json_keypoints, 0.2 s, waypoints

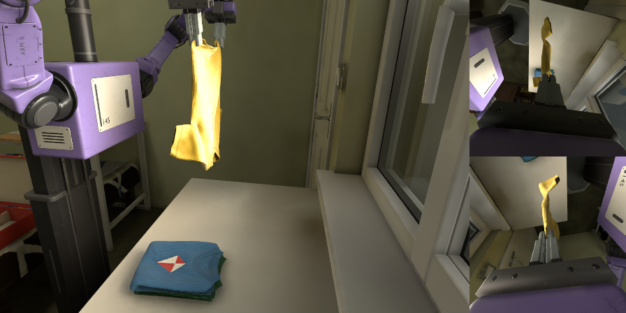R 407 -55 1292, 0 25 -97, -100 0 0, 4. L 407 184 1292, -1 -26 -97, 100 0 -1, 3. Base. Camera 651 -794 1258, -18 93 -33, 98 19 1
{"right": {"points": [406.6, -86.0, 1408.3, 418.7, -55.5, 1292.3, 395.0, -55.4, 1292.3]}, "left": {"points": [407.6, 215.2, 1407.8, 418.2, 183.8, 1291.9, 395.6, 183.8, 1292.1]}, "base": [0.0, 0.0, 0.000]}

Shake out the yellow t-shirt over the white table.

{"right": {"points": [394.7, -86.1, 1360.2, 405.2, -55.6, 1244.2, 384.7, -55.5, 1244.2]}, "left": {"points": [396.4, 215.9, 1359.6, 405.7, 184.4, 1243.8, 385.7, 184.4, 1243.9]}}
